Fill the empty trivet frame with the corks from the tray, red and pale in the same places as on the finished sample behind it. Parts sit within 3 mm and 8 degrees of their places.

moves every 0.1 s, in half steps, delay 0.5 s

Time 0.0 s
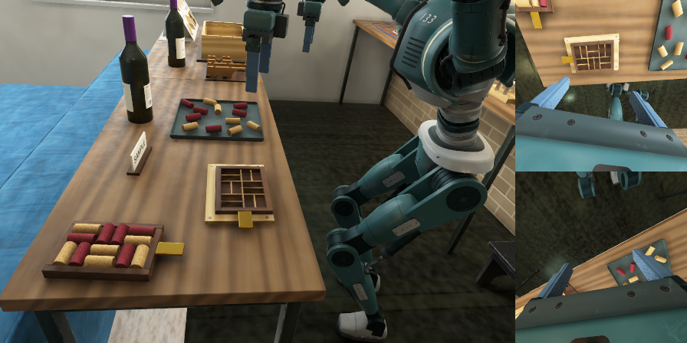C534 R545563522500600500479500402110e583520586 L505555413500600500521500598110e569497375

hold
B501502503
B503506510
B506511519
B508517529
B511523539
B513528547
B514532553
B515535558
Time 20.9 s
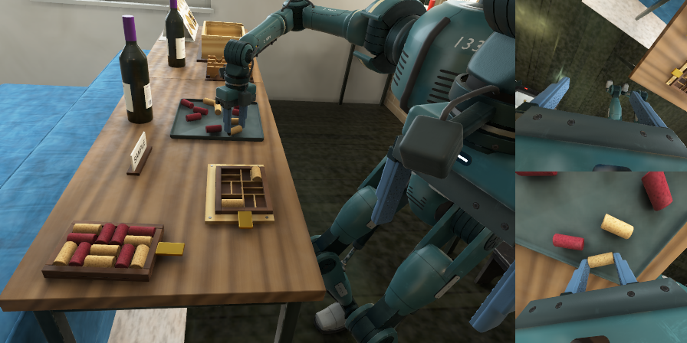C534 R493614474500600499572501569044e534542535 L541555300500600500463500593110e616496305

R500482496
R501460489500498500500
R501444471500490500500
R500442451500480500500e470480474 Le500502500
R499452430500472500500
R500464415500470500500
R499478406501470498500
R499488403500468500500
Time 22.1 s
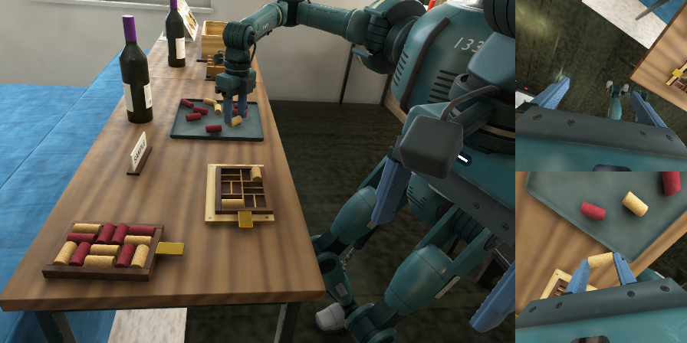C534 R493600459500600499558501581044e526538527 L541555300500600500463500593110e616497305

R500516404500468500500
R499518406499470502500
R499518412497470501500
R500522424500470500500
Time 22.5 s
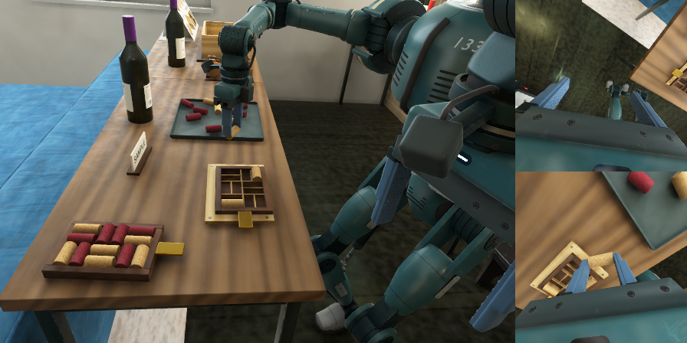C534 R492599438500600500538500592044e515537510 L541555300500600500463500593110e616497305

R500518437500468500500
R501514453499470502500
R501508476497482501500
R499504493
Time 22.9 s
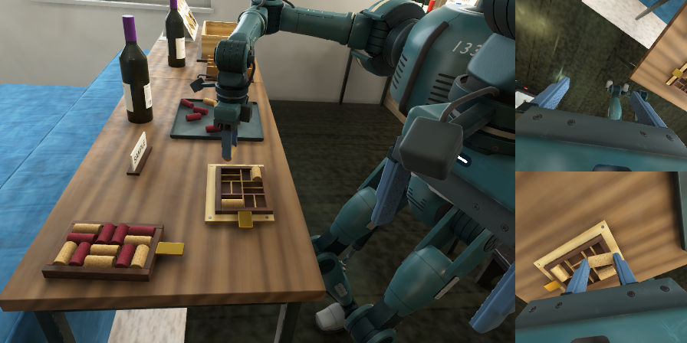C534 R492602418500600500516500599044e508538491 L541555300500600500463500593110e616498305

hold
hold
R498510499
R498522499
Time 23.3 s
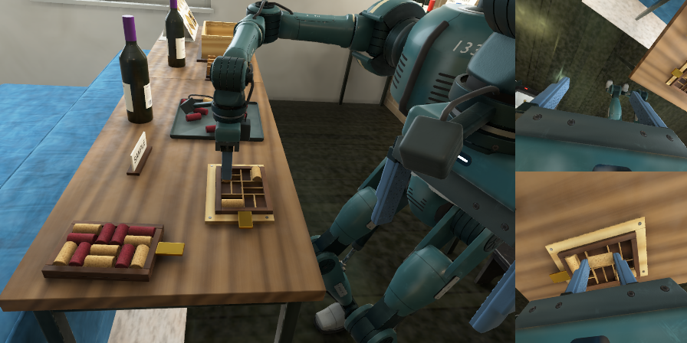C534 R492606404500600500493500600044e507540478 L541555300500600500463500593110e616497305

R500528500
R499526502
R499520502
R500514500500500500511
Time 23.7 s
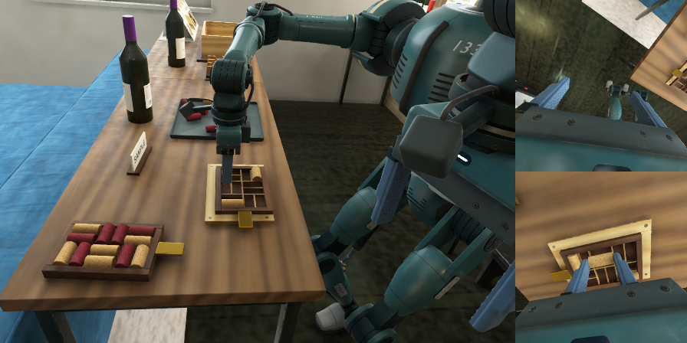C534 R492606403500600499491501600044e507541477 L541555300500600500463500593110e616498305

R500510500
hold
hold
R500500500
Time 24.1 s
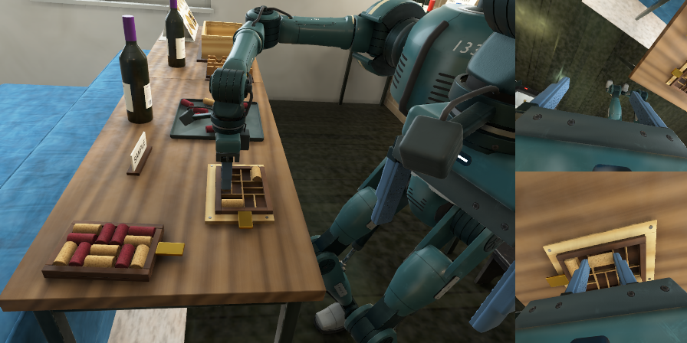C534 R492611403500600499491501600044e507543477 L541555300500600500463500593110e616498305

hold
hold
R498482508
R495464520500498500500
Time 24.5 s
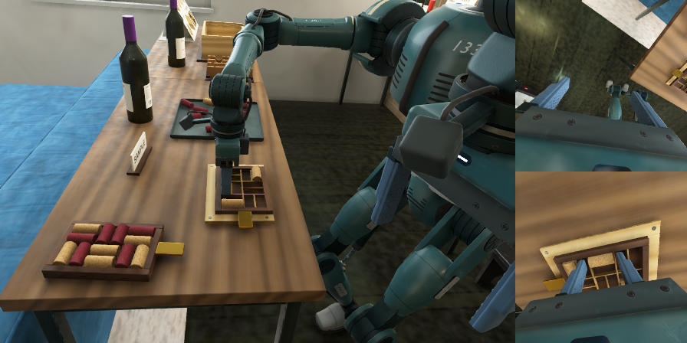C534 R492613403500600499491501600055e507544476 L541555300500600500463500593110e616498305

R489458541500490500500
R482462563500480500500
R475468583500472500500
R471476595500470500500
R472484602501468498500
R470490606503468499500
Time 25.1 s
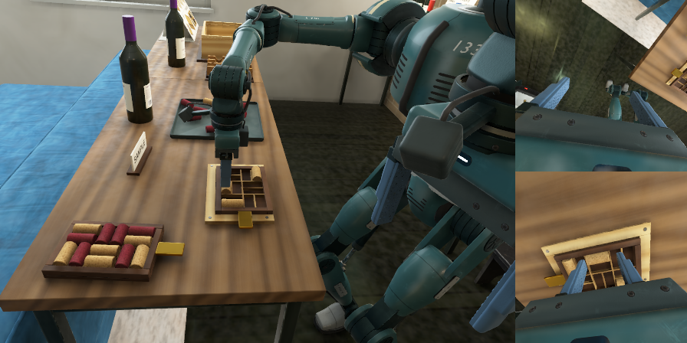C534 R491609406500600499489501599055e507542479 L541555300500600500463500593110e616498305

R470494606502468501500
R470498606500468500500
R471502604500468500500e535496569
R470504606500468500500
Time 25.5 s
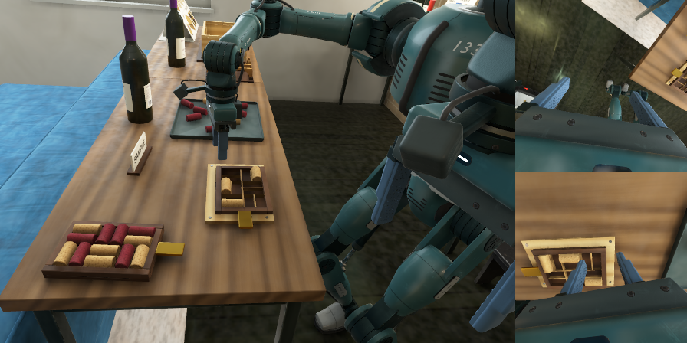C534 R486603424500600499470501595055e509539494 L541555300500600500463500593110e616498305

R469506603500468500500
R468508605500468500500
R471510604502468501500
R471512604502468501500
